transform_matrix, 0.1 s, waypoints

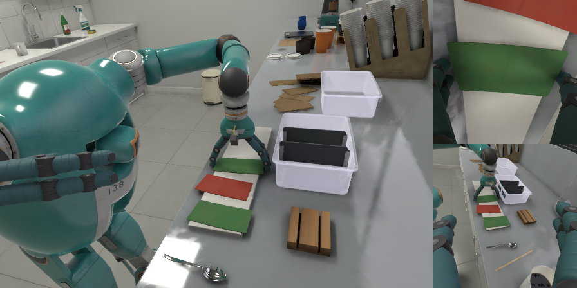R 308 -273 294, 41 87 -29, 91 -34 26, 126, tips 0 -75 146, 12 74 147, -12 74 147. L 412 152 18, 2 1 -100, -100 -8 -3, 126, tips 0 78 144, 12 -77 145, -12 -77 145. Base. Camera 575 -499 482, -28 81 -51, 96 29 -8
right matrix: -0.122 0.906 0.405 0.308 0.368 -0.338 0.866 -0.273 0.922 0.255 -0.292 0.294; gripper: 0.126; thumb: 0.000 -0.075 0.146; index: 0.012 0.074 0.147; middle: -0.012 0.074 0.147
left matrix: 0.079 -0.997 0.025 0.412 -0.997 -0.078 0.010 0.152 -0.008 -0.025 -1.000 0.018; gripper: 0.126; thumb: 0.000 0.078 0.144; index: 0.012 -0.077 0.145; middle: -0.012 -0.077 0.145
base: 0.000 0.000 0.000

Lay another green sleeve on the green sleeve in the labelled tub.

right matrix: -0.122 0.906 0.405 0.309 0.368 -0.338 0.866 -0.273 0.922 0.255 -0.292 0.293
left matrix: 0.077 -0.997 0.011 0.410 -0.997 -0.077 0.010 0.152 -0.009 -0.012 -1.000 0.017; thumb: 0.000 0.071 0.146; index: 0.012 -0.074 0.146; middle: -0.012 -0.073 0.146
base: -0.001 0.000 0.000
